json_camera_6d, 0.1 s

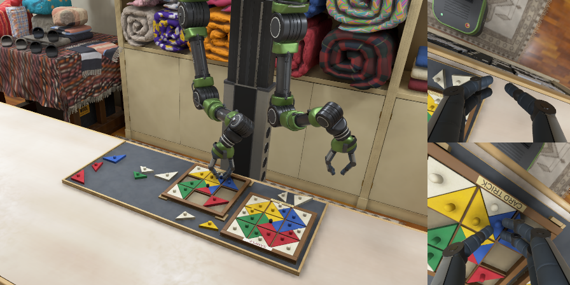R 33 135 1561, -3 89 46, 99 -5 16, 12, tips 0 -18 146, 12 14 147, -12 9 145. L 476 107 1452, -3 88 47, 98 12 -16, 20, tips 0 19 146, 12 -18 146, -12 -18 146. Base. Camera 1809, 3 -88 -48
{"right": {"position": [0.033, 0.135, 1.561], "rotation": [-0.167, -0.460, 0.872, 0.985, -0.051, 0.162], "gripper": 0.012, "thumb": [0.000, -0.018, 0.146], "index": [0.012, 0.014, 0.147], "middle": [-0.012, 0.009, 0.145]}, "left": {"position": [0.476, 0.107, 1.452], "rotation": [0.194, -0.460, 0.866, 0.981, 0.117, -0.158], "gripper": 0.020, "thumb": [0.000, 0.019, 0.146], "index": [0.012, -0.018, 0.146], "middle": [-0.012, -0.018, 0.146]}, "base": [0.000, 0.000, 0.000]}

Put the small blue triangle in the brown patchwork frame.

{"right": {"position": [0.014, 0.114, 1.553], "rotation": [-0.115, -0.463, 0.879, 0.993, -0.033, 0.113], "gripper": 0.021, "thumb": [0.000, -0.020, 0.146], "index": [0.012, 0.018, 0.147], "middle": [-0.012, 0.017, 0.146]}, "left": {"position": [0.476, 0.107, 1.452], "rotation": [0.194, -0.460, 0.867, 0.981, 0.116, -0.158], "gripper": 0.020, "thumb": [0.000, 0.018, 0.145], "index": [0.012, -0.019, 0.146], "middle": [-0.012, -0.019, 0.146]}, "base": [0.000, 0.000, 0.000]}
